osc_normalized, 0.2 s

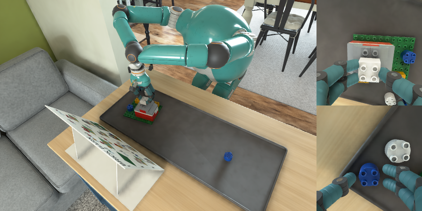R 497 -93 31, 1 0 -100, 57 82 0, 40, tips 0 -29 146, 12 28 147, -12 28 146. L 587 85 121, 0 4 -100, 44 -90 -4, 25, tips 0 21 144, 12 -21 146, -12 -21 146. Base. Camera 921 679 775, -39 -57 -72, -77 63 -8

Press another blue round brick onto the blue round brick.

[-0.001, 0.000, -0.008, 0.000, 0.000, 0.000, 0.54, 0.000, 0.019, 0.000, 0.000, -0.016, 0.000, 0.000, -0.016, 0.000, 0.000, -0.001, -0.051, 0.000, 0.000, 0.000, 0.83, 0.000, 0.000, 0.000, 0.000, 0.000, 0.000, 0.000, 0.000, 0.000, 0.000, 0.000, 0.000]
